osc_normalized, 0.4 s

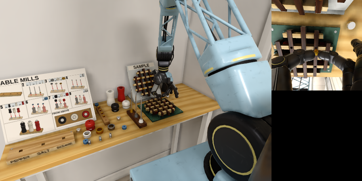R 685 -171 62, 2 -3 -100, 6 -100 3, 5, tips 0 -16 158, 30 95 176, 0 12 160, -30 95 176. Base. Camera -73 313 547, 83 -34 -44, -38 -93 -1

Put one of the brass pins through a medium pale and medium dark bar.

[-0.001, -0.002, -0.054, 0.000, 0.000, 0.000, 1.00, 0.000, 0.000, 0.000, 0.000, 0.000, 0.000, 0.000, 0.000, 0.000, 0.000, 0.000, 0.000, 0.000, 0.000, 0.000]
